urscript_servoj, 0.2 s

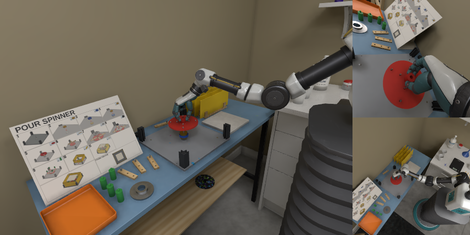R joints 44 -3 61 21 -72 -30, 652 -127 131, 0 10 -100, 85 52 5, 19, tips 15 30 124, 24 63 124, 5 64 124, -10 43 56, -22 42 51. Torso joints 442. Base. Camera 197 648 573, 48 -76 -44, -86 -52 -5
servoj([0.7632, -0.0518, 1.0650, 0.3709, -1.2497, -0.5153])
rq_move(206)
set_thumb([0.015, 0.030, 0.124])
set_index([0.024, 0.063, 0.124])
set_middle([0.005, 0.064, 0.124])
set_ring([-0.010, 0.043, 0.056])
set_little([-0.022, 0.042, 0.051])
set_torso([0.442])
set_base([0.000, 0.000, 0.0000])

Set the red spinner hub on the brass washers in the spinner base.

servoj([0.7653, -0.0374, 1.0509, 0.4148, -1.2409, -0.5160])
rq_move(245)
set_thumb([0.018, 0.062, 0.110])
set_index([0.021, 0.048, 0.119])
set_middle([0.005, 0.050, 0.118])
set_base([0.000, 0.000, 0.0003])
